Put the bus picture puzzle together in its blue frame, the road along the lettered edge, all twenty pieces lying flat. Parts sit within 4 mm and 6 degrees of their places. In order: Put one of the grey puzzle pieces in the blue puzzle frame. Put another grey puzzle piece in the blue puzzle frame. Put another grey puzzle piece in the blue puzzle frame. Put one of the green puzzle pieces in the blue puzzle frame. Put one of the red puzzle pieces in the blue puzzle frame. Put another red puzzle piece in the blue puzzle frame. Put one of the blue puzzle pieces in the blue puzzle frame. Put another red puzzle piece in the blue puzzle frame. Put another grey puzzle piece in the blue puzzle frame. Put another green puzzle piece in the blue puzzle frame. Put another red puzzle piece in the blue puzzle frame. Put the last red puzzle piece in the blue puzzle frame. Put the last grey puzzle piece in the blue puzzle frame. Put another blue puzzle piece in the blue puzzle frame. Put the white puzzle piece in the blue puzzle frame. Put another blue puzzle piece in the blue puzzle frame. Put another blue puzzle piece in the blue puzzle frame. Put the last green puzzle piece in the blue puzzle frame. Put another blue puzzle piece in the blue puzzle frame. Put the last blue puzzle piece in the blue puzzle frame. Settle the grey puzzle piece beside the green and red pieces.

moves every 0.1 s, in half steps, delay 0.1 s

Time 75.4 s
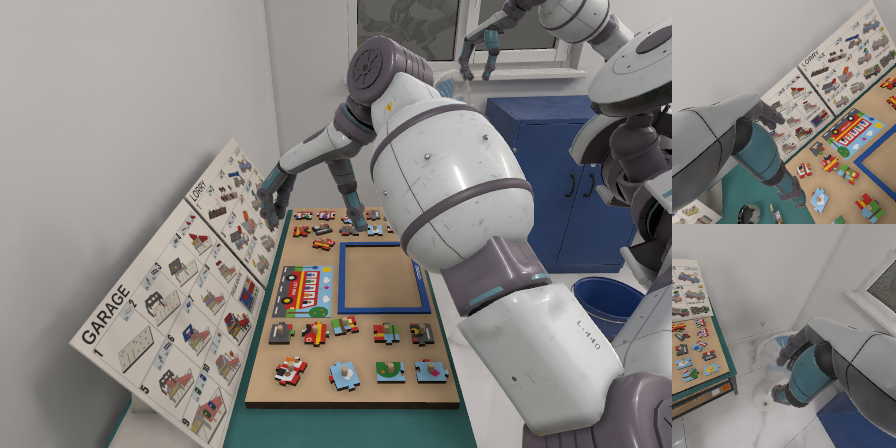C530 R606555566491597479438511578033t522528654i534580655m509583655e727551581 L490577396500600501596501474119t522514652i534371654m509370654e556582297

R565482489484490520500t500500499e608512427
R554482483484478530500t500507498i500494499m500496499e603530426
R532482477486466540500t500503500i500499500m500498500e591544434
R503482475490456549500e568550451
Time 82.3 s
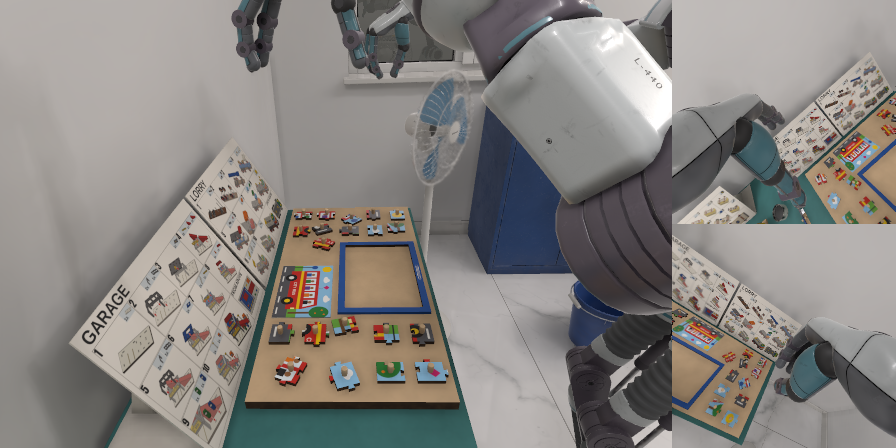C530 R534546534500600500400500500018t522539653i534577655m509577654e645547586 L491515396500600500596500474119t522514652i534371654m509370654e558535311

B483516525
B477522534
B477522535
B482517527
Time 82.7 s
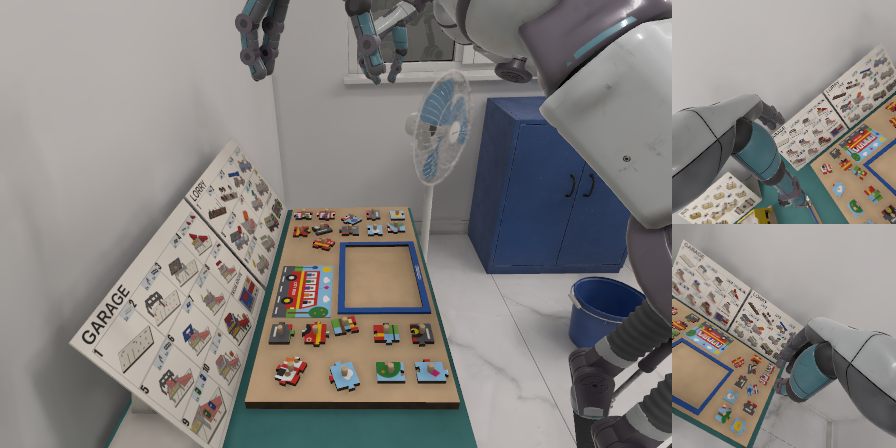C530 R531547519501600499400501494018t522539653i534577655m509577654e639547576 L496516378500600500598500480119t522514652i534371654m509370654e570534297

B491509513
hold
hold
hold
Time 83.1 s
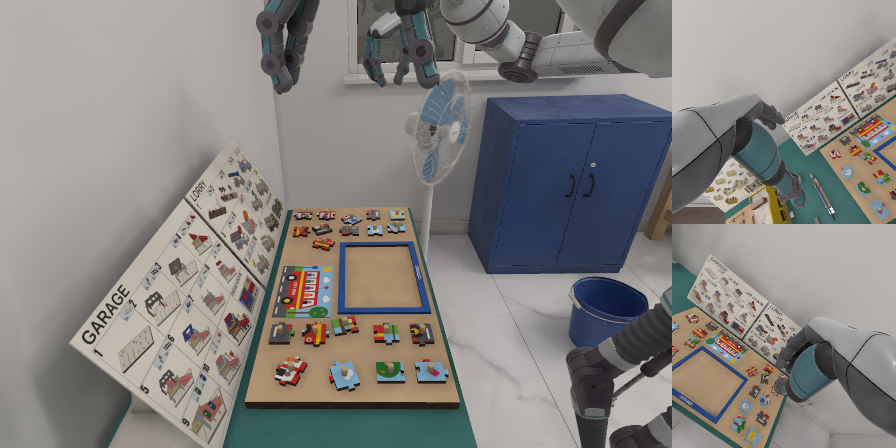C530 R532545502500600501401500489018t522539653i534577655m509577654e635547568 L504515359499600501599501485119t521514652i534371654m509370654e581535284

hold
hold
hold
hold
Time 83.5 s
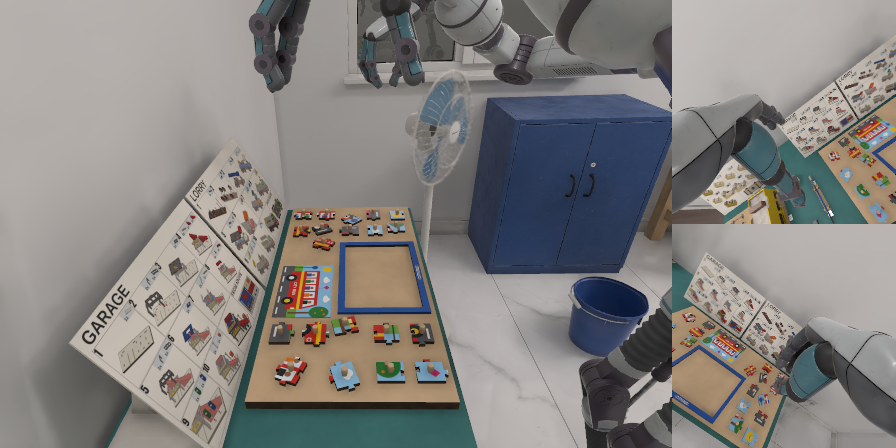C530 R530546505500600500401500489018t522539653i534577655m509577654e635547569 L502515363500600500599500485119t521514652i534371654m509370654e579534286

L496502509500500500500
hold
hold
R502540502500502500500 L502506498t500497501i500506501m500503500
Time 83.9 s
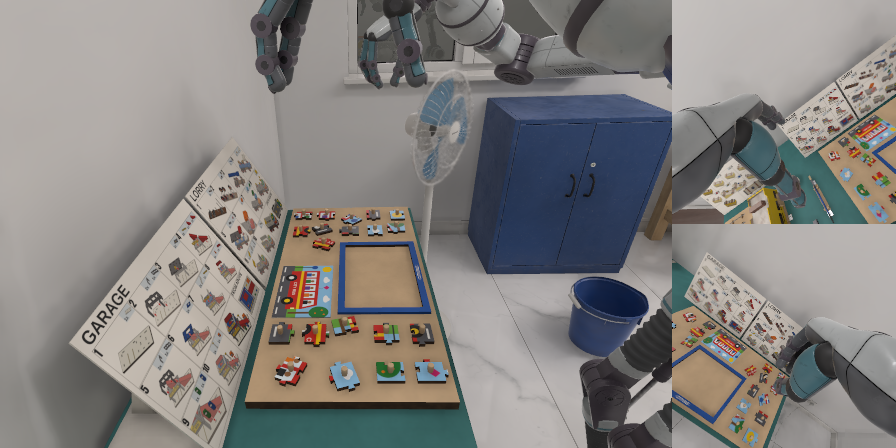C530 R530546505500600500401500489018t522539653i534577655m509577654e635547568 L502516363500600500599501485119t521514652i534371654m509370654e580535285

R500592512500504500500 L498514502500496500500t500494501i500509501m500507500
R497662535500508500500 L489528515500492500500t500491501i500511500m500509500
R491706557500512502500e588558521 L481534526500490500500t500490501i500510500m500510500
R492744569500514502500e591562516 L478548533500488500500t500490500i500510500m500510500
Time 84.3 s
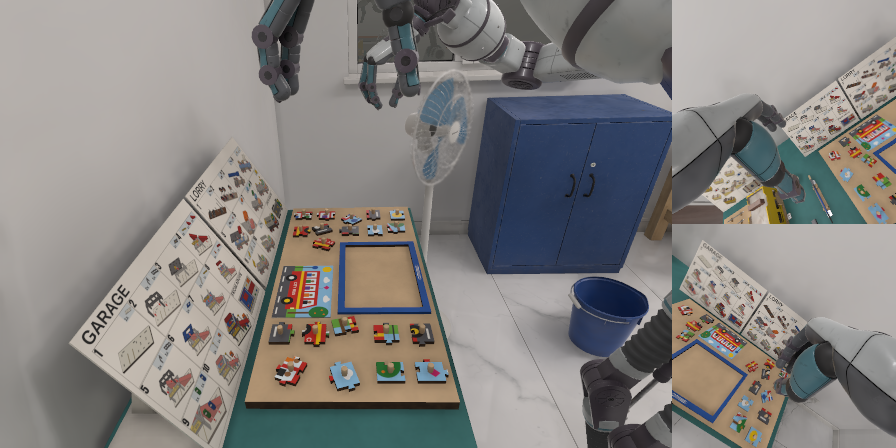C530 R530564507500600500400500492018t522539653i534577655m509577654e643554570 L502518363499600501599501488108t522507653i534381655m509377654e579536286

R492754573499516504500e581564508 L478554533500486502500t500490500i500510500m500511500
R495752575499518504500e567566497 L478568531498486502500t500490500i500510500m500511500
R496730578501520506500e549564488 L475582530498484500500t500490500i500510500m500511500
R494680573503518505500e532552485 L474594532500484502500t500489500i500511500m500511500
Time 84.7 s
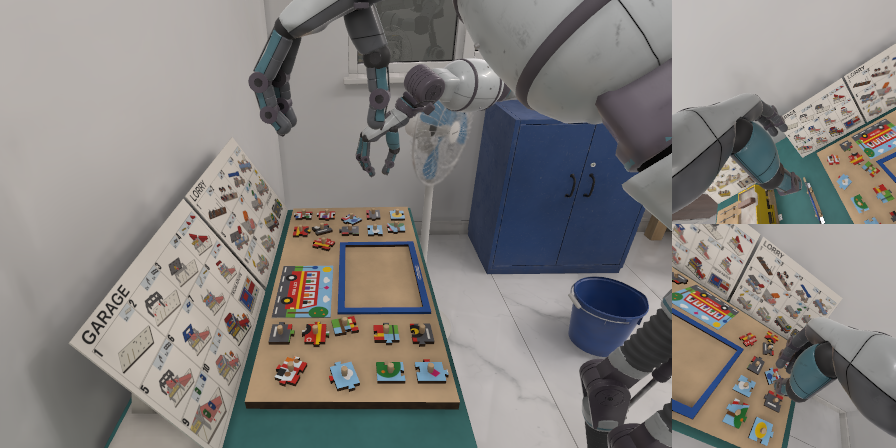C530 R529616522500600499400500504018t522539653i534577655m509578654e659568572 L497531370499600501600501497082t522494653i534394655m509390654e577542290

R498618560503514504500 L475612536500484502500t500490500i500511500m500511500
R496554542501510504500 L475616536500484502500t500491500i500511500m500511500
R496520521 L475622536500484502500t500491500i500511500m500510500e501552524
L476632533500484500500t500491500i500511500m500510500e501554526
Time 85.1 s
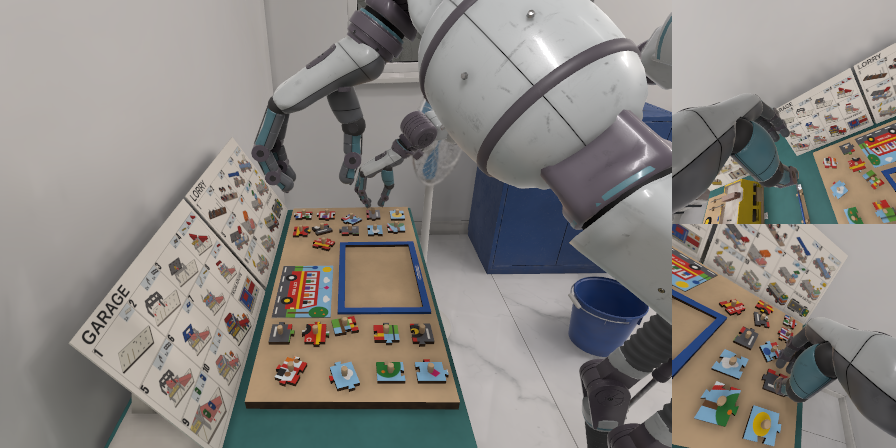C530 R528643535497600500401497514018t522539653i534577655m509578654e663575569 L491552377498600501600502509055t522482654i534408655m509405654e577552294

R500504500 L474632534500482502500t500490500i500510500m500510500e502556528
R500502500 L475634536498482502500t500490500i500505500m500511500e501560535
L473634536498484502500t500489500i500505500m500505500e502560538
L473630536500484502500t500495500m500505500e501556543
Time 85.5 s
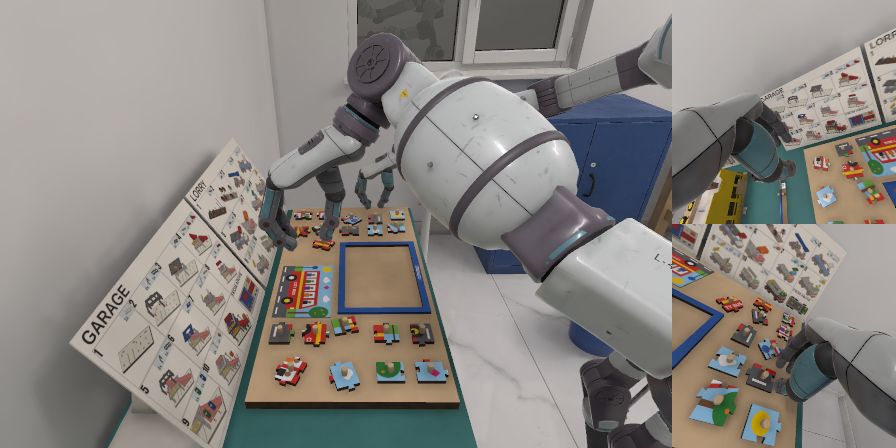C530 R528644536497600500401497515018t522539653i534577655m509578654e663576569 L486580385498600500598502522031t522470654i534420655m509418655e577563301

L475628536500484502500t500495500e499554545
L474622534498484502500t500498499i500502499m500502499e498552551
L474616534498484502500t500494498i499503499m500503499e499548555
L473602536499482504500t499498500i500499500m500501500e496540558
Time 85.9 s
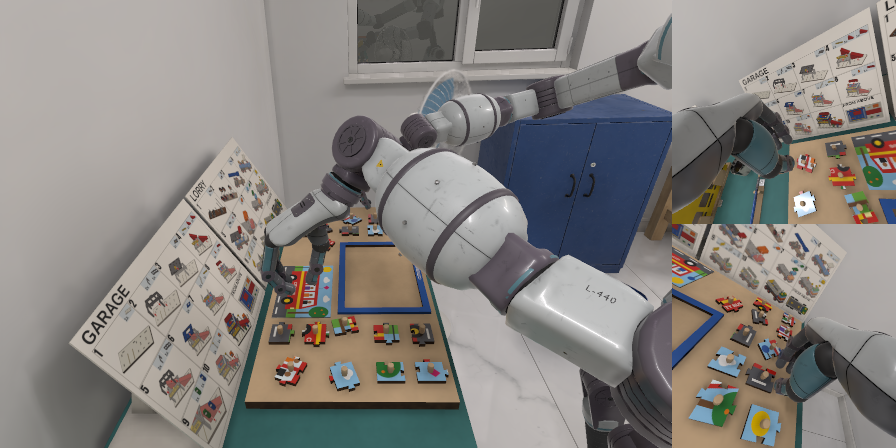C530 R528644536497600500401497515018t522539653i534577655m509578654e663576569 L480608392498600500594502533019t522463653i534424655m509423654e576575311

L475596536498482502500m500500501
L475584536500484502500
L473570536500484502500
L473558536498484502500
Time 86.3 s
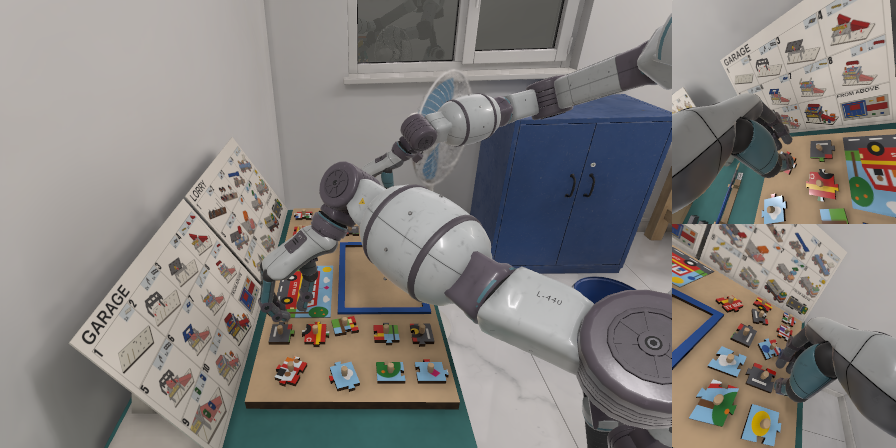C530 R528644536497600500401497515018t522539653i534577655m509578654e663576569 L474628400498600499589502545017t521461653i534423654m509423655e575583324

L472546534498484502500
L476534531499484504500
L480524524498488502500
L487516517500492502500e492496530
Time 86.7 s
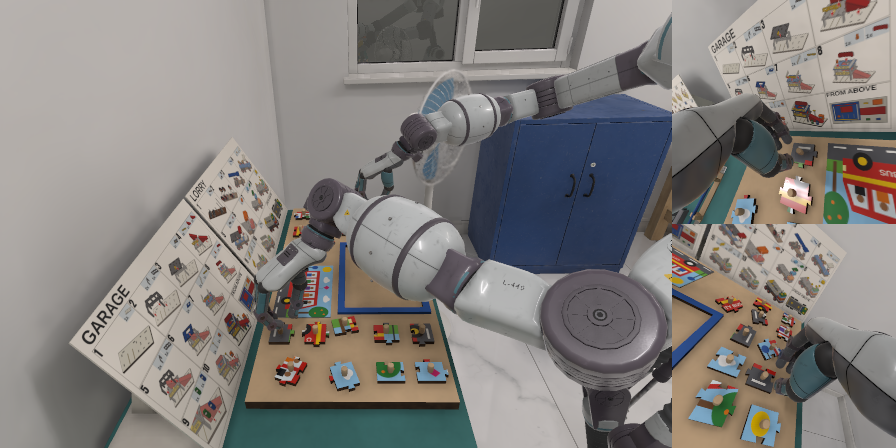C530 R528644536497600500401497515018t522539653i534577655m509578654e663576569 L469639407497600499583503555018t521461653i534423654m509423655e573586338

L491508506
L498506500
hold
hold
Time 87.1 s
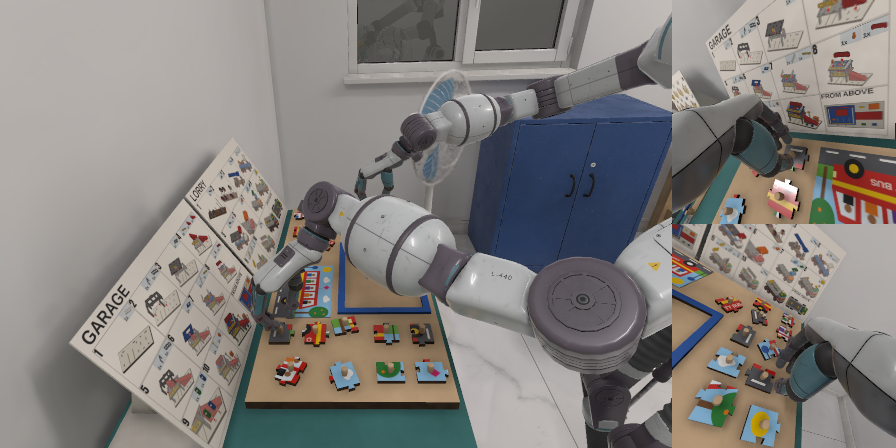C530 R528644536497600500401497515018t522539653i534577655m509578654e663575569 L467641409497600499581504558018t521461653i534423654m509423655e572586342

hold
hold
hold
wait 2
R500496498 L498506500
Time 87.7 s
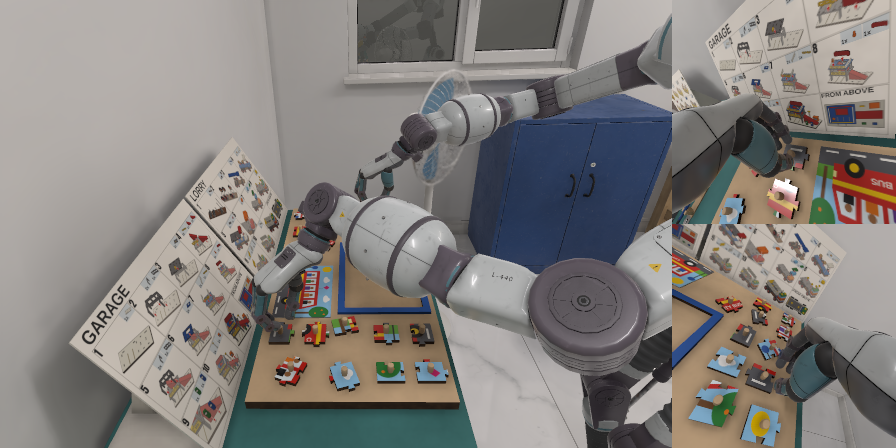C530 R528644536497600500401497515018t522539653i534577655m509578654e663576569 L467641409496600499581504558018t521461653i534423654m509423655e573586342

R501490496 L498514500t500497500i500501500m500502500
R502486491 L498522500t500494500i500505500m500506500
R502484487 L500524500
R503488483 L500520500t500495500i500505500m500506500
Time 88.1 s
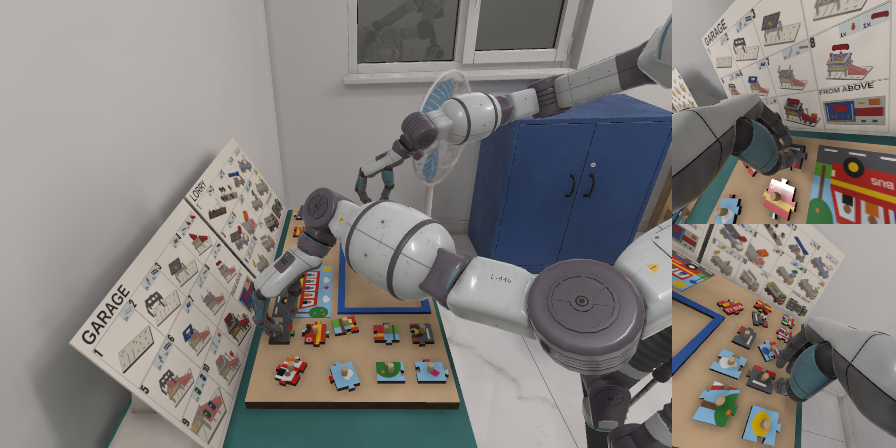C530 R528642534497600500401497515018t522539653i534577655m509578654e663575569 L467645409496600499581504558010t521457654i534426655m509427655e573587343

R503494483 L500514498t500495500i500505500m500506500
R504502481 L498508500t500495500i500505500m500506500
R504506481 Lt500499500i500501500m500502500
R503510485 L500500500t501496498i499501499m500501498
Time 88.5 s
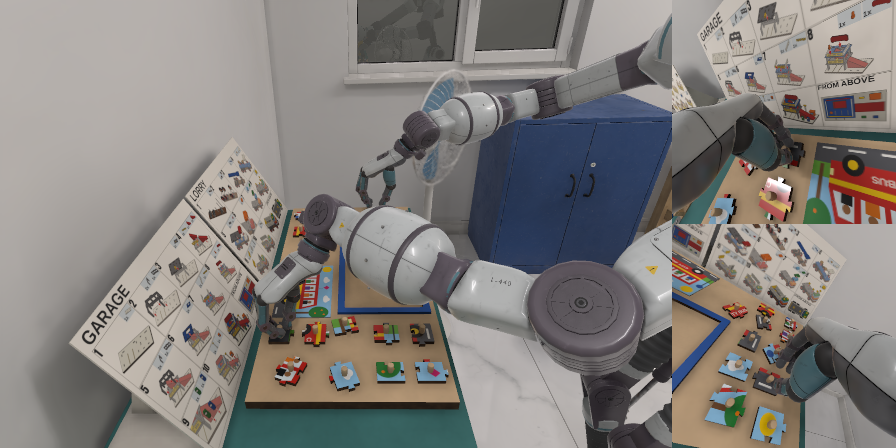C530 R529641531497600500401497515018t522539653i534577655m509578654e663576569 L467648409496600499581504558001t521453654i534430655m509433655e574588344

R500512490 Lt501494498i499502499m500501498
R501512494 L500500500t500496498i499502499
R502510498 Lt500496499i499503499
Lm500502500
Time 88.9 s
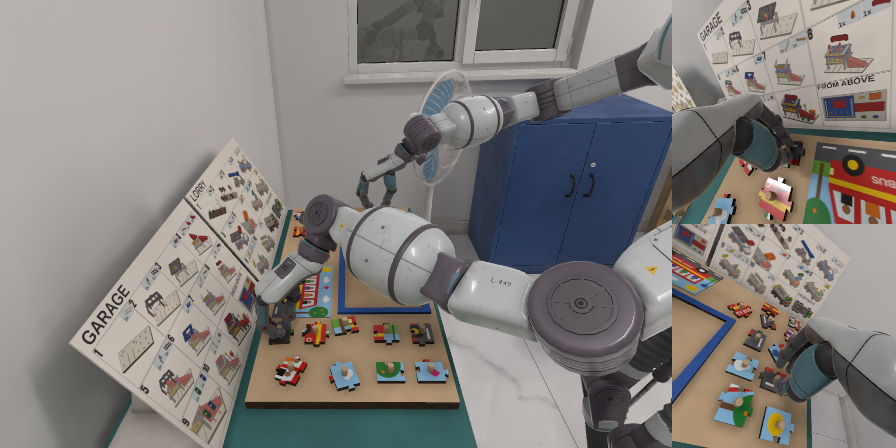C530 R529643529497600500401497515018t522539653i534577655m509578654e663577568 L467648409496600499581504558001t521452653i534430655m509433654e574588344

Lt500495499
hold
hold
Li500504499
